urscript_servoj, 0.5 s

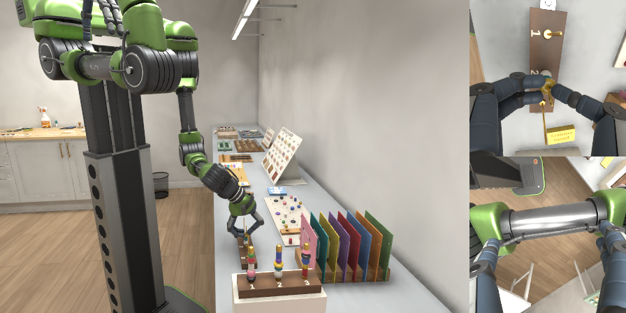R joints -2 78 129 -2 113 1, 267 -212 1560, 0 0 -100, 100 0 0, 126, tips 0 -75 146, 12 74 147, -12 74 147. L joints -31 8 90 -45 -85 -109, 517 71 928, 5 11 -99, 74 66 11, 7, tips 0 12 130, 12 -11 130, -12 -12 131. Torso joints 762. Base. Camera 983 -590 1437, -59 76 -27, 79 61 -1
servoj([-0.0370, 1.3577, 2.2533, -0.0271, 1.9760, 0.0172]) # right
rq_move(0) # right
set_thumb([0.000, -0.075, 0.146]) # right
set_index([0.012, 0.074, 0.147]) # right
set_middle([-0.012, 0.074, 0.147]) # right
servoj([-0.5384, 0.1341, 1.5628, -0.7834, -1.4776, -1.9024]) # left
rq_move(241) # left
set_thumb([0.000, 0.012, 0.130]) # left
set_index([0.012, -0.011, 0.130]) # left
set_middle([-0.012, -0.012, 0.131]) # left
set_torso([0.762])
set_base([0.000, 0.000, 0.0000])

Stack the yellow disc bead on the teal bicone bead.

servoj([-0.5386, 0.1336, 1.5468, -0.7844, -1.4647, -1.8899]) # left
rq_move(227) # left
set_thumb([0.000, 0.017, 0.130]) # left
set_index([0.012, -0.015, 0.131]) # left
set_middle([-0.012, -0.016, 0.131]) # left
set_base([0.000, 0.000, -0.0002])
